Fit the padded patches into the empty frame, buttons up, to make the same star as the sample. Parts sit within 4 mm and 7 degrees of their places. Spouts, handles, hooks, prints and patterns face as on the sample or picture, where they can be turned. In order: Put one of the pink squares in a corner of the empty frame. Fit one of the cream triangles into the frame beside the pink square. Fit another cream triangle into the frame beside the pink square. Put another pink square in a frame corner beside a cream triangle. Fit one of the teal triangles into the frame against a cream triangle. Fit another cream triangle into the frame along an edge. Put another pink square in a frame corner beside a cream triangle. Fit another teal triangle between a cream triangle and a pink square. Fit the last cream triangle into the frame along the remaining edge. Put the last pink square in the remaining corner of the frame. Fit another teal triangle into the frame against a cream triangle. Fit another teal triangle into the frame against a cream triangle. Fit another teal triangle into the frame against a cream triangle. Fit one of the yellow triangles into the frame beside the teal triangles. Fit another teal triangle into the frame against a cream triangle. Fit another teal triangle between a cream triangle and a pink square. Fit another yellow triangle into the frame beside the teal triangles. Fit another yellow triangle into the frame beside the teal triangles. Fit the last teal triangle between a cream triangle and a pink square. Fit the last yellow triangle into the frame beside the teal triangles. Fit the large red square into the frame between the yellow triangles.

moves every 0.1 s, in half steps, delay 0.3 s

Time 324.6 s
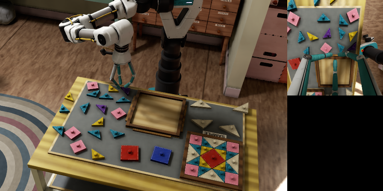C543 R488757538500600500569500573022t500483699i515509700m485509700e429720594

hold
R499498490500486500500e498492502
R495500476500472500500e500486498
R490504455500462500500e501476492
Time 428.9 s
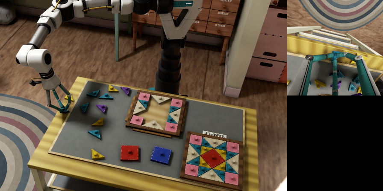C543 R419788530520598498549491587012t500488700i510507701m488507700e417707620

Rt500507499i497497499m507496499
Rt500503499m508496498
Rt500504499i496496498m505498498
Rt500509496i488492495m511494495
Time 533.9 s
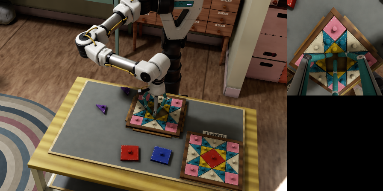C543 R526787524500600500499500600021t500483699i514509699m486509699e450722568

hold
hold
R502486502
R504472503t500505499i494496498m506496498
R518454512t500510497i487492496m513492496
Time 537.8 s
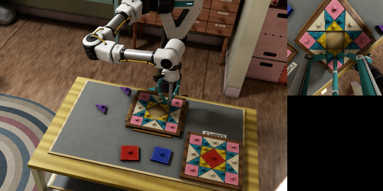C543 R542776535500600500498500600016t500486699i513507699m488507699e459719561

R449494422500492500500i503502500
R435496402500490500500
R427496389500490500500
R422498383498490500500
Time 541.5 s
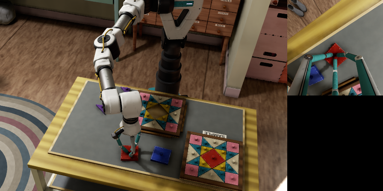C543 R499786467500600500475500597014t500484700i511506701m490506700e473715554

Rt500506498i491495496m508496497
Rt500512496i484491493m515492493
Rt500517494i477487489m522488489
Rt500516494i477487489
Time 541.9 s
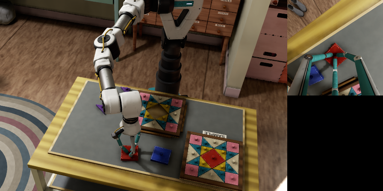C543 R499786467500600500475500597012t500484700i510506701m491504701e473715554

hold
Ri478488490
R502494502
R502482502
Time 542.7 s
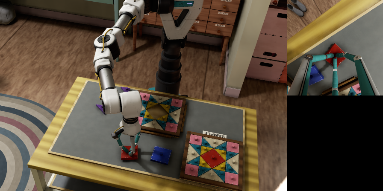C543 R499786467500600500475500597006t500488698i508503700m493504700e473715553

R561452613500472500500
R568468630500470500500
R571482638502470500500
R573490640502470500500
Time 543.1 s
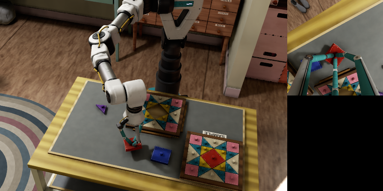C543 R503777475500600500465500594006t500488698i509503700m494504700e467712556

R575496639502472500500
R575500639502472500500
R575504637502472500500
R572510636504470499500
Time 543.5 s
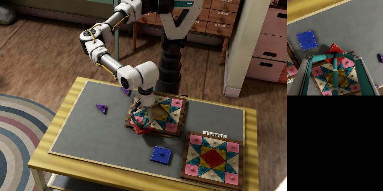C543 R514774496500600499450501587006t500488698i509503700m494504700e456714562

R562518619504470499500
R549522594502472500500
R532524562502476500500
R519522534502484500500
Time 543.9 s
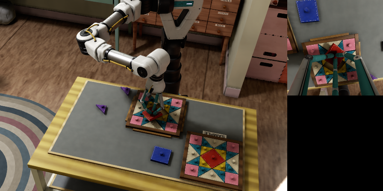C543 R526775520499600499436500577006t500488698i509503700m494504700e452716566

R510516515
R505510505
Re494496503
hold
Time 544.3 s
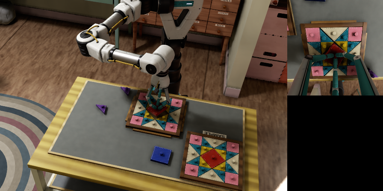C543 R530779527499600500428500570006t500488698i509502700m495504699e452718566

hold
hold
hold
R503498504500510500500
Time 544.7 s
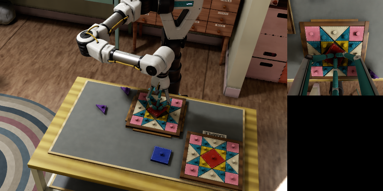C543 R530780528500600500428499569006t500488698i509502700m495504699e452718566

R503500504500520500500
R504502503500528500500
R504504501500530500500
R504508501500522500500
R502510502
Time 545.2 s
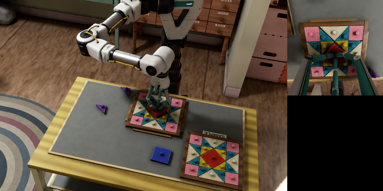C543 R530780528500600501431499572006t500488698i509502700m495504699e452718566

R502514502
R502518502
R502516502
R502512502
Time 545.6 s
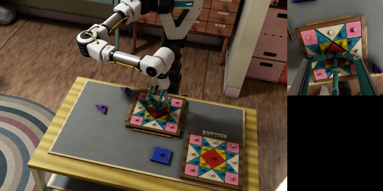C543 R531782528500600501441499581006t500489698i509502700m495505699e452719566

hold
hold
hold
Rt500513496
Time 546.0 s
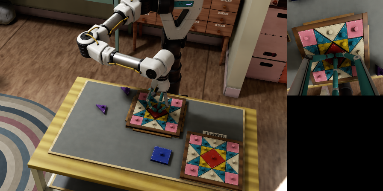C543 R531784528500600501441499581006t500488698i509502700m495504699e452720566

Rt500508498i485494494m511492494
Rt500498500i498502498m498500498
Rt500493501i507507500m489505500
Rt500493501i508507499m489506500
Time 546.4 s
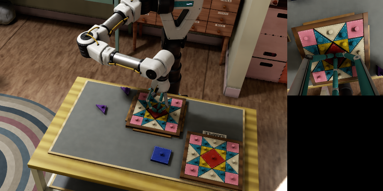C543 R531785527500600501441499581006t500488698i509502700m495504699e452720566

R501498504t500494501i509506500m490505501
Rt500495500i504503500m496502500
Rt500497500m499500500
R502496502i499500500
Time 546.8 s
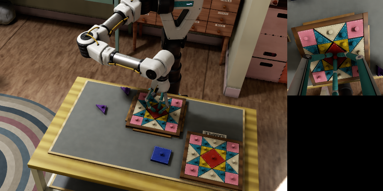C543 R531785528500600501441499581024t500481699i516509699m484509699e452720567

R502488502498500500500t500504499i496498499m505498499
R504476501t500510497i489494496m512494496
R504464501t500515496i483490494m518490494
R502456502t500497502i504502502m495503502
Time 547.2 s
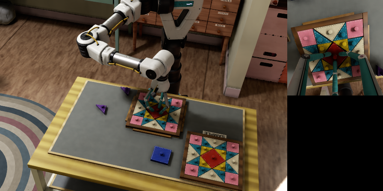C543 R531785528500600501441499581028t500478699i517510699m483510699e452720567

R502458502m489506504
R503466504t500491503
R503476504
hold
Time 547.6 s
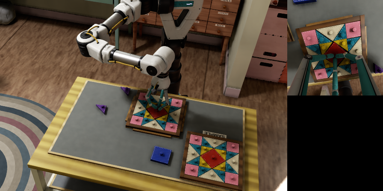C543 R531780527500600500441500581014t500485698i511506697m490506698e452719566

hold
hold
hold
R500518502t500497500i503502500m497502500
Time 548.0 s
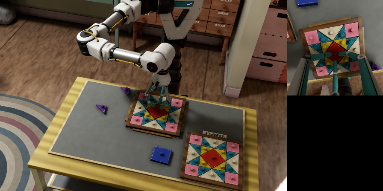C543 R531776528500600500441500581027t500480700i518510700m483510699e452717566

R501534504
R501546504
R501540504
R503530504
R502520502
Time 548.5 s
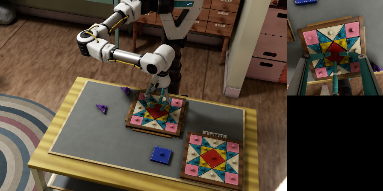C543 R531780528500600500441500581033t500477700i520512700m480512699e452718566

R502510502500498500500
R500502502500496500500
R500498502500490500500
R500498502500486500500
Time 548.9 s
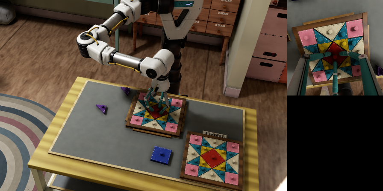C543 R531785528500600500441500581034t500477700i521512700m480512699e452720567

R500498500500484500500
R500498500500484500500
R500496502t500499500
R500492502
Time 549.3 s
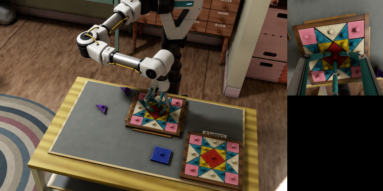C543 R531785528500600500437500578034t500477700i520512700m480512699e452721567

R502478502i500499500
R502466502
R502456502
R502456502t500501500
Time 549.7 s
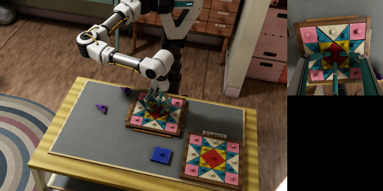C543 R530784528500600500433500574035t500476700i520512700m480512699e451720567

R502464502
R502474502
hold
hold
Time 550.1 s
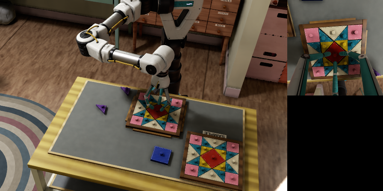C543 R530778528500600500433500574034t500477700i520511700m480512699e452718566

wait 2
R502486500t500494500i504503500m496502500
R504470497t500489500i509506500m491505500
R507444491t500485500i513508500m487508500
R510424487t500484500i515509500m485509500
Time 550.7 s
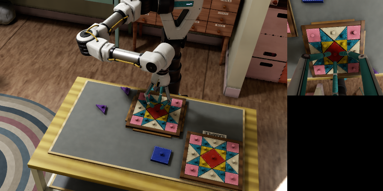C543 R531776528500600500433500574034t500477700i520511700m480512699e452717566

R512412482t500483500i515509500m485509500e516452484
R512412482t500483500i515509500m485508500e512438486
R510426487e509442491
R509446491
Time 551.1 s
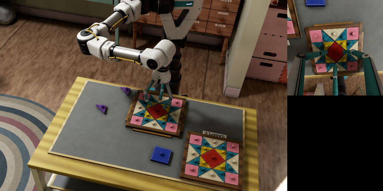C543 R531770526500600500432500574065t500460700i533519700m466520700e453715565

R505466495i502501500m498501500
R504480497e500482500
R502488500e496486503
hold
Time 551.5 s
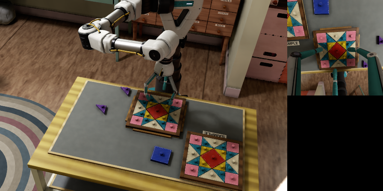C543 R533758523500600500432500574099t500444700i548528700m452528700e456706562

hold
hold
hold
hold
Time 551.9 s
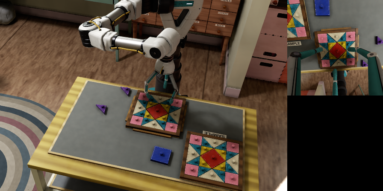C543 R533756523500600500432500574100t500444700i549528700m451528700e456703562

hold
hold
hold
hold
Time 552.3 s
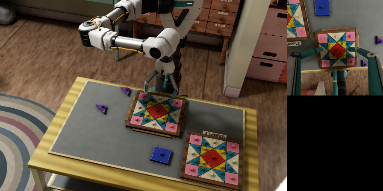C543 R533756523500600500433500574100t500444700i549528700m451528700e456703562

hold
hold
hold
hold
